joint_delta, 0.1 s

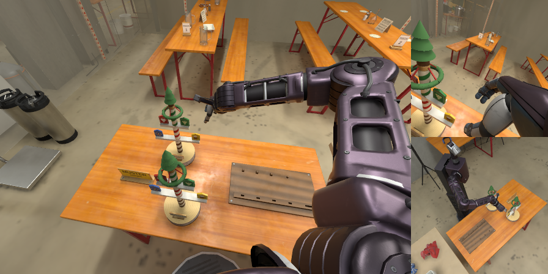R joints 101 51 -120 105 46 -51 112, 573 -198 352, 17 30 -94, 88 -48 0, 44, tips 13 11 104, 20 68 105, 5 68 105, -8 34 56, -18 33 50. Torso joints 780. Base. Head -20 50. Camera 124 -29 796, 60 -22 -77, -34 -94 0

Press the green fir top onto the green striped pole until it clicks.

done
